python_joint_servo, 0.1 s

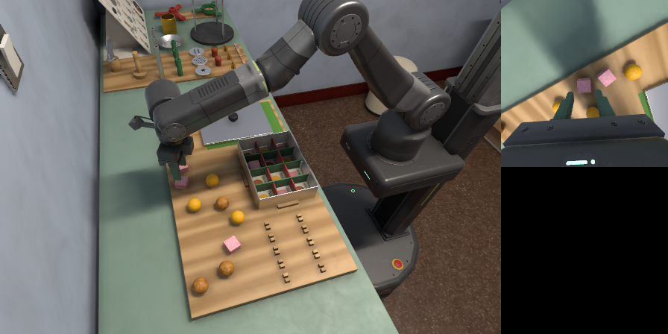R joints -3 58 50 0 71 27, 729 -26 90, 0 0 -100, -40 -91 0, 41. Torso joints 427. Base. Camera 721 536 749, -21 -61 -77, -96 28 3
arm.servo_j([-0.059, 1.015, 0.881, 0.002, 1.242, 0.474])
arm.gripper.move(0.041)
torso.move(0.427)
base.move(0.000, 0.000, 0.000)

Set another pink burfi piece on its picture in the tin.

arm.servo_j([-0.060, 1.035, 0.885, 0.002, 1.218, 0.475])
